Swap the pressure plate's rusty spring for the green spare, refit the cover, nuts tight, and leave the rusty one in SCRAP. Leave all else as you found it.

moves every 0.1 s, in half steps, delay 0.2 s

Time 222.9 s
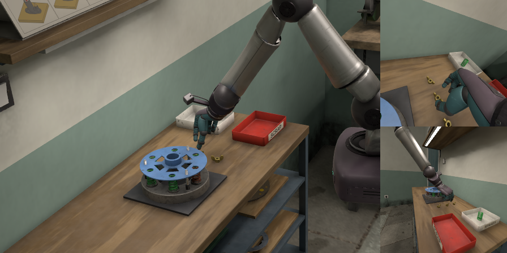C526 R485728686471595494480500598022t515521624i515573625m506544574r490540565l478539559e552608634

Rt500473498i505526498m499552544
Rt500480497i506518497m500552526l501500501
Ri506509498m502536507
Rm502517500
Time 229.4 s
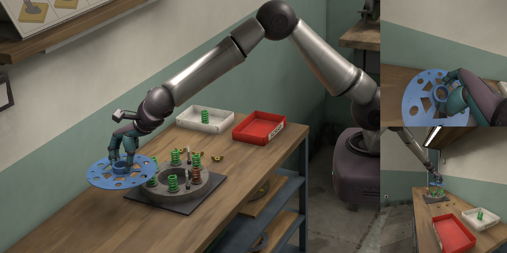C526 R428708619477596482439500579040t514519624i524574625m506574625r490543556l478542551e535623625

R446608469
R473618484e452584470
R490610495
R500590502
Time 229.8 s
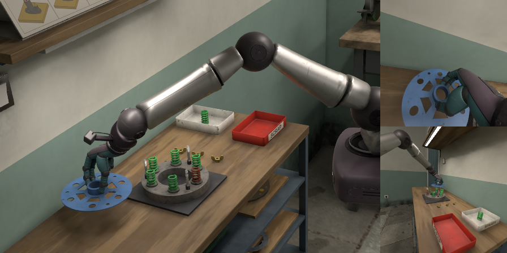C526 R415718611478596482439501579040t514519624i524574625m506574625r490543556l478542551e526636622

R502562502
R504538502
hold
hold
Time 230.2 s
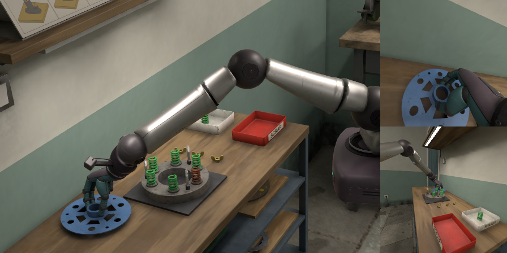C526 R414734610477596482439500580040t514519624i524574625m506574625r490543556l478542551e522645619

R504500502
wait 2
R502502502t502515497i499492499m500493498
R502498502t499500500i500499500m500499500
R502492502t500498500i500502500m500502500
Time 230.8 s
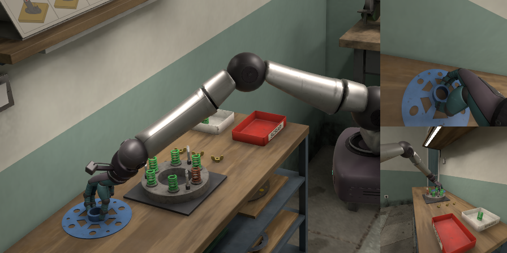C526 R414736610477596482439500580040t515518624i524574625m506574625r490543556l478542551e521646619

R502482500t500496500i500504500m500504500
R502468500t500494500i500507500m500507500r500499502l500499501
R504452500t500495500i500505500r500496504l501497503
R508434503t500498500i500502500m500503500r500499505l500499504
R514414505t501501500r500499503l500499503
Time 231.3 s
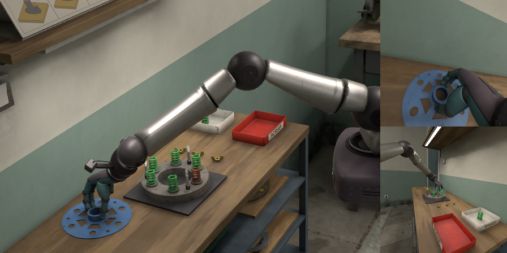C526 R414734610477596482439500580052t514513625i524580626m506579625r490542557l478541551e522645619

R533396511m501499500r500501505l501499505e539426515
R557386519e559402517
R588394527500502500500l501500504
R613412538r500500502l500500502
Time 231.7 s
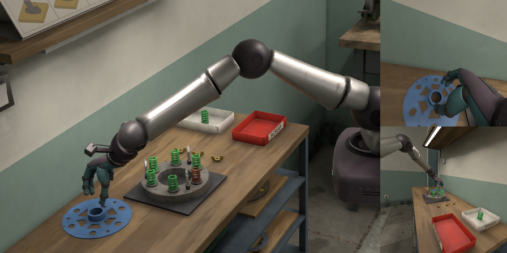C526 R416722611476596482439500580053t515513625i524581625m506581625r490541563l479539557e525638621

R633440543500504500500
R644462548r500499501
R650480551498504500500r500499501
R652490549
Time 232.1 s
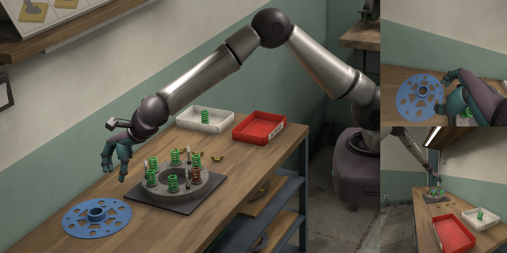C526 R432709616476595482440500580052t515513625i524581625m507580625r490541565l479539559e538620623

R652496551498502500500e604426499
R652498551500502500500
R652500549
R650502549500504500500
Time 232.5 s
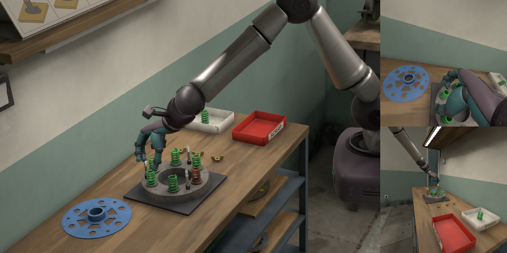C526 R458707624475595482442500581052t515513625i524581625m507580625r490540566l479539560e558604624

R633516543
R609530535
R572542522
R541544513
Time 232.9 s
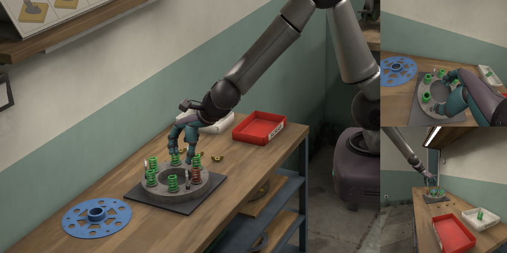C526 R476708630474595483443499582052t515513625i524581625m507580625r490540566l479539560e569598623

R520532506
hold
hold
hold
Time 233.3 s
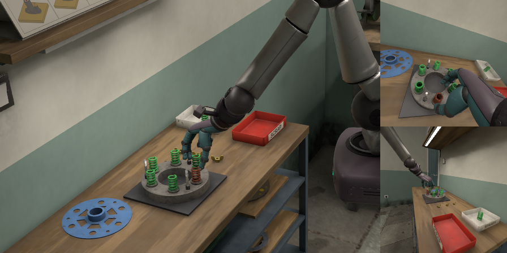C526 R483714632474595483443500582052t515513625i524581625m507580625r490540566l479539560e571598622

R502500502
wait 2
R502510502t500505500i500495500m500495500
R504522502
R504532500t500505500i500495500m500495500
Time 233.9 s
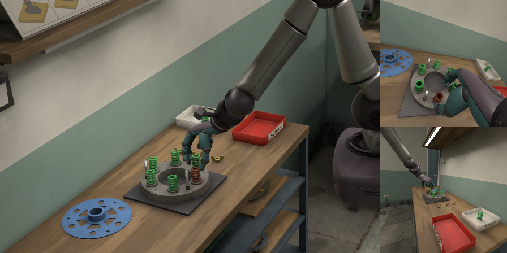C526 R483715632475595483443500582052t515513625i524580625m507580625r490540566l479539560e570598622

R502536500t500504500i500495500m500495500
R502532500t500504500i500495500m500495500
R502524500t500504500i500495500m500495500
R504516500t500504500i500494500m500495500
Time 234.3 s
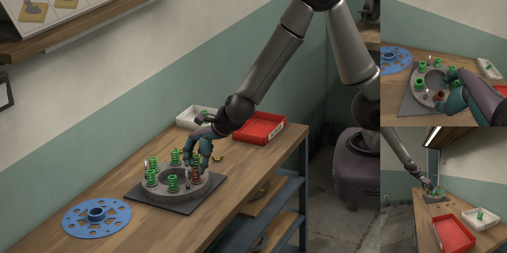C526 R483719632475595483443500582039t515519625i524573626m507573625r490540566l479539560e567599622

Rt499505500i500494500m500495500
R504502502t499505500i500494500m500495500
R502500502t500505500i500494500m500495500
Rt500505500i500494500m500495500
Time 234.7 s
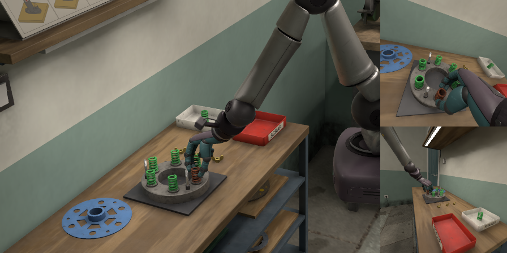C526 R483722632475595483443500582027t515524625i524566626m507567625r490540566l479539560e564601622

Rt500506500i500494500m500495500
Rt500502499i500498499m500499499
Rt501508498i499496499m499497499r500500499l500500499
Rt501513496i499494498m499495498r500500497l501500497
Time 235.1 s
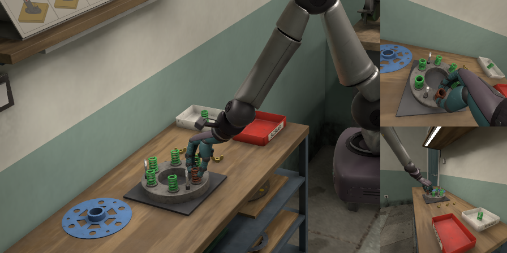C526 R483722632475595483443500582020t515527625i524561626m507562626r490540566l479539560e564601622

Rt502516495i498492497m499493497
Rm500494497r500500497l501501497
Rt502515496i498491497m500493497r500500497l501501497
R502496500r500500497
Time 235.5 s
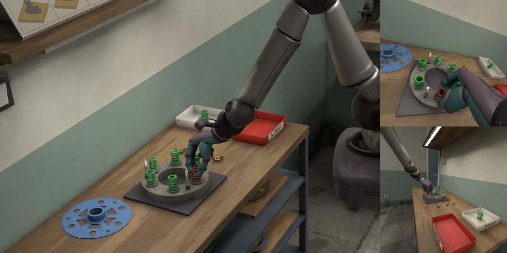C526 R483722632475595483443500582018t515529624i524561626m506561625r490540563l479539557e564601622

R502490500t501515496r500500497l500500498
R502480500
R502464500r500501497l500500498
R504450502
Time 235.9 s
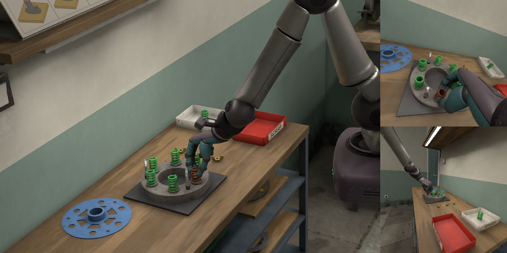C526 R483722632475595483443500582018t515529624i524561626m506561625r490540560l479540554e564601622

R505430506498502502500
R513420517498504500500r499501498l500501499
R528424545498512500500
R546438574500522500500
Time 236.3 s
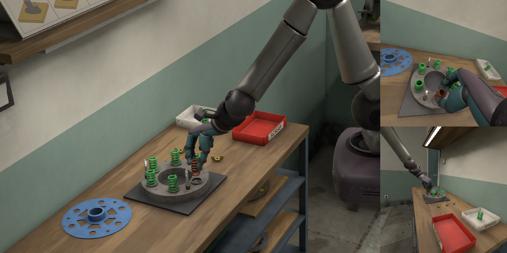C526 R483714632474595483443500582018t514529624i524561626m506562625r490541557l479540552e569598622

R564460602500530500500r500502499l500501499
R572478618500534500500
R578492625500536500500
R580498627500536500500
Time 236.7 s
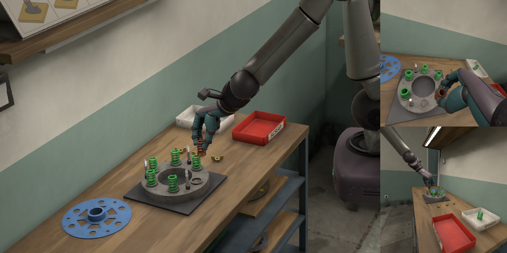C526 R490705643472595485453500588018t514529624i524561626m506562625r490543556l478541551e581594624

R580498627500538500500
R580500627500538500500
R580498627500538500500
R580500627500538500500
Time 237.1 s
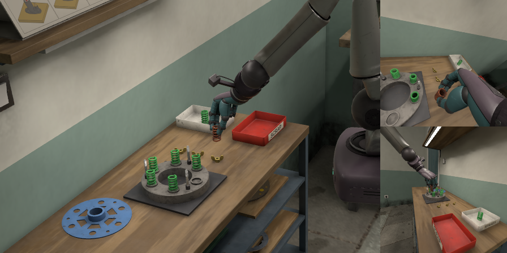C526 R503704665470595491473500596018t514529624i524561626m506562625r490543556l478542551e588593625

R580498627500538500500
R580498627502538500500
R580498627502538500500
R580500627502538500500
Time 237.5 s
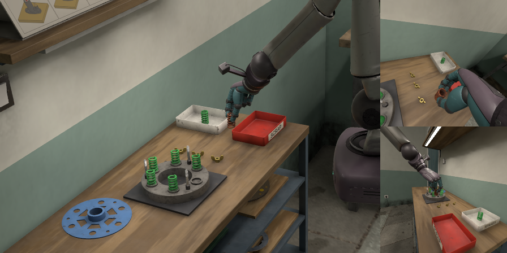C526 R513705681469595496490501599018t514529624i524561626m506562625r490543556l478542551e589593626

R578504627500538500500
R578512625500536500500
R572532618500534500500e445518540
R567554606500532498500e422526546
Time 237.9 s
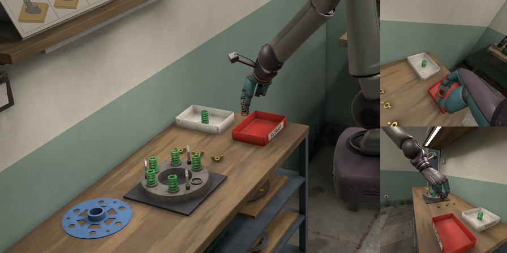C526 R525705701468595503509500600018t514529624i524561626m506562625r490543556l478542551e587593629

R549574580500524498500
R534584553502516500500
R521590532502510500500e397548534
R515590515e424546548
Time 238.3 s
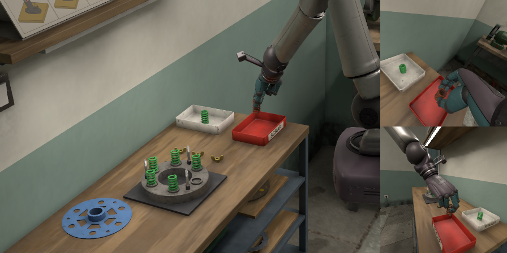C526 R535713717470595507525501597018t514529624i524561626m506562625r490543556l478542551e578597636

R509584507e456538565
R504566502e479528560
R500544500e492518546
hold
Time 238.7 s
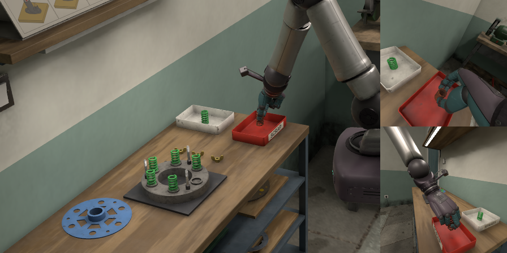C526 R537728720470595509528500596018t514529624i524561626m506562625r490543556l478542551e564604645

hold
hold
hold
hold
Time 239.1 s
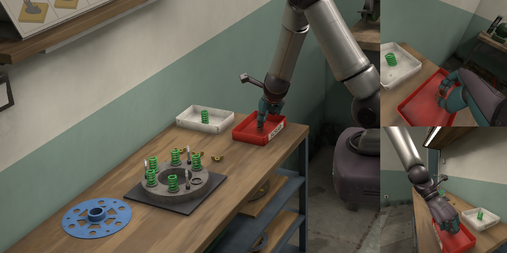C526 R537731720470595509528500596018t514529624i524561626m506562625r490543556l478542551e563606648

hold
R502500498
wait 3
R502498498t502511498i499493498m500495498
R502494498t501504499i500498499m500498499
R502488498t500499500i500501500m500501500
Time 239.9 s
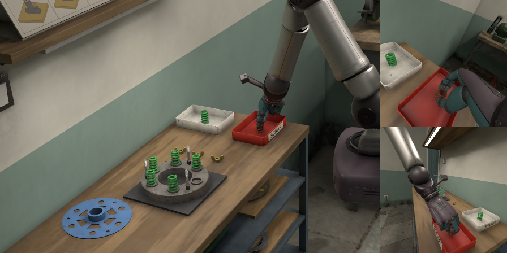C526 R537731720470595509528500596018t514529624i524561626m506562625r490543556l478542551e563606648

R502478498t500497500i500503500m500503500
R502466500t500496500i500505500m500505500
R500456502t500484500i500518500m500518500r500498504l500499504
R483450509t501486500l500499503e488490449
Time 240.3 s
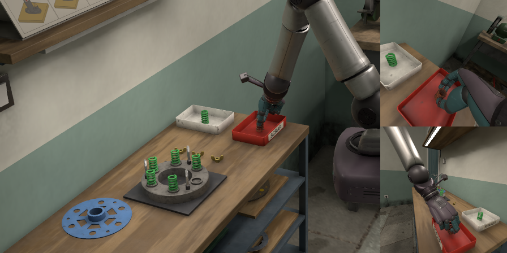C526 R537729719470595509528500596023t514526624i524563626m506564625r490543556l478542551e564605646

R462450519500496502500t501492500m500511500r500498507l501498505e499492470
R429456536500492502500r500500504l500500503
R401466552500490504500r500500504l500500503
R380478564500488504500r500500502l500500503
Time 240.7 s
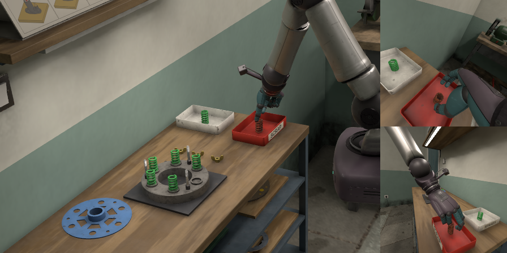C526 R535723720470595509528500596052t515513625i524580626m506580625r490541560l478540554e563603640

R368486567500488504500r500500502l500500502
R364492571500486504500r500500502l501500501
R364496569502486504500l501500501
R374502566502488504500r500499501
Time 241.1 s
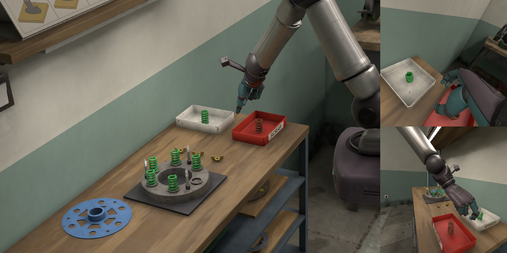C526 R518719729468594507522500597052t515513625i524581626m506580625r490541564l478540558e564606649

R389510557502490504500l500499501e466558565
R418520541500492504500e466552547
R452528526e468542527
R477526512e475528512
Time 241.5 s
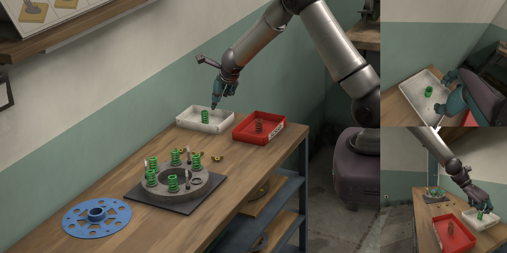C526 R498719740466594505516500599052t515513625i524581626m506580625r490540566l479540559e561613661

Re484516505
R498508500502500500500
R500502498
hold
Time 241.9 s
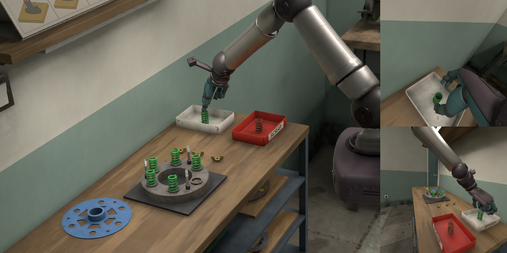C526 R492723743465594504514501599052t515513625i524581626m506580625r490540566l478539560e557619665

hold
R502510498t500504500i500496500m500496500
R500520498t500505500i500495500m500495500
R500532498t500505500i500495500m500495500
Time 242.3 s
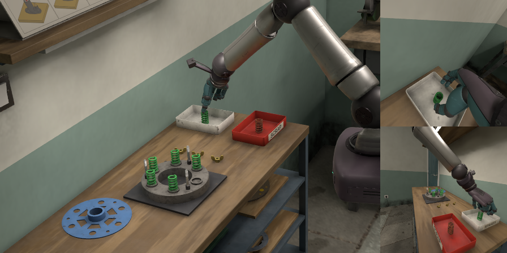C526 R492724743465594505514500599052t515513625i524581626m506580625r490540566l478539560e556619664

R500536498t500505500i500494500m500495500
R500532500t500504500i500494500m500495500
R502524500t500504500i500494500m500495500
Rt500504500i500494500m500495500
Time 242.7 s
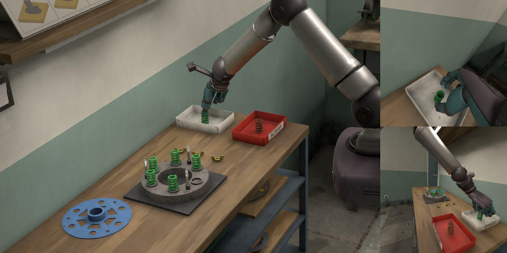C526 R492728743465594505514500599039t515520625i524574626m506573625r490540566l478539560e553622664

R502506498t500505500i500494500m500495500
R502502498t500505500i500494500m500495500
Rt500505500i500494500m500495500
Rt500505500i500494500m500495500
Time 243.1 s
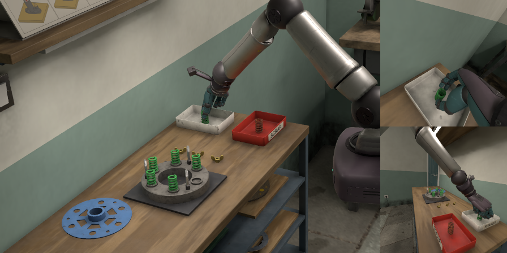C526 R492731743465594505514500599028t515524625i524567626m506568625r490540566l478539560e551623664

Rt499501500i500498500m500495500
Rm500495500
Rt500506498i499495498m500499499
Rt501512497i499493498m500498498r500500498l501500498
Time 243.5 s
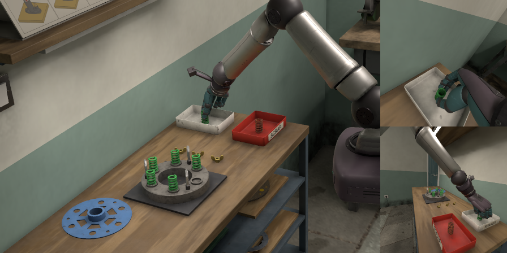C526 R492731743465594505514500599021t515527625i524563626m506562626r490540566l478539560e551623664

Rt501514497i499493498m500497498r500500497
Rm500496498r500500497l501501497
Ri498492498r500500497
R502496500t502512497m500495498r500500497l501500498
